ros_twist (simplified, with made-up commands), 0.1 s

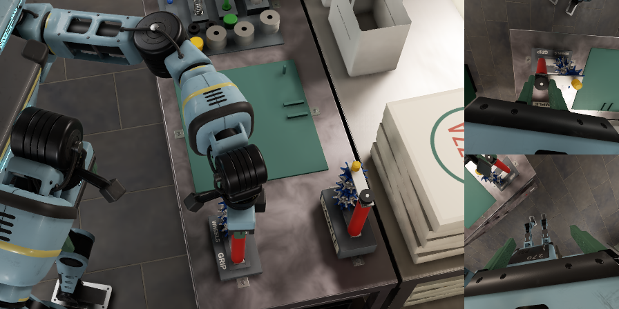R 336 -145 403, 0 0 -100, 0 -100 0, 110. L 563 -10 174, 0 0 -100, -24 97 0, 28. Base. Camera 659 -548 1334, -10 51 -86, 98 21 0

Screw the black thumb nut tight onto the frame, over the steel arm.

right_twist: {linear: {x: 0.000, y: 0.000, z: 0.000}, angular: {x: 0.00, y: 0.00, z: 0.00}}
right_gripper: {position: 0.110}
left_twist: {linear: {x: 0.000, y: 0.000, z: 0.000}, angular: {x: -0.03, y: 0.03, z: -1.99}}
left_gripper: {position: 0.000}
cmd_vel: {linear: {x: 0.000, y: 0.000}, angular: {z: 0.00}}
